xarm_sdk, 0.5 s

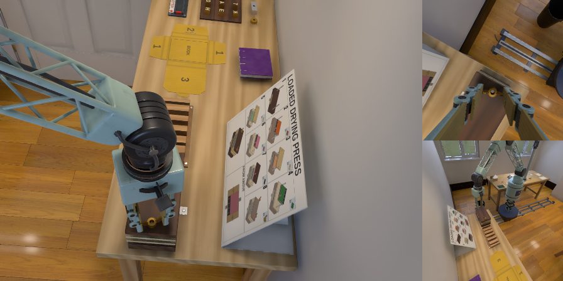R 326 -826 148, 0 0 -100, -35 94 0, 47. Base. Camera -70 -893 995, 60 -6 -80, 3 -100 10
arm.set_servo_cartesian([325.5, -826.3, 148.3, -179.9, -0.1, -159.6])
arm.set_gripper_position(226)
base.move(0.0, 0.0, 0.0)

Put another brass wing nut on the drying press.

arm.set_servo_cartesian([325.0, -825.5, 151.4, -180.0, -0.1, -159.8])
arm.set_gripper_position(276)
base.move(0.0, -0.1, 0.0)
